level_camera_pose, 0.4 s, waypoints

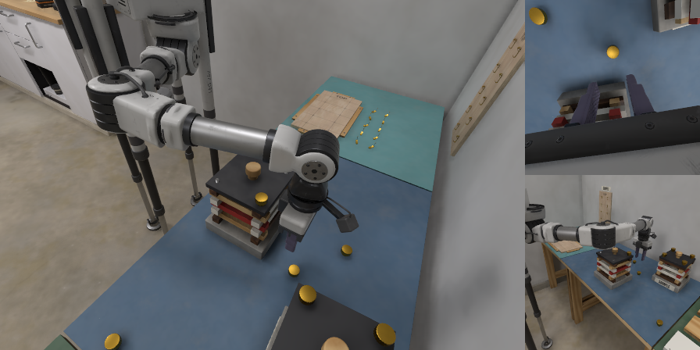R 98 471 310, 0 100 1, -49 1 -87, 39. Base. Camera 613, 4 69 73, 100 -6 0
R525618327500600501451501413039 B500500500

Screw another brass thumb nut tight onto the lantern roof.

R528645324500600500492500400040
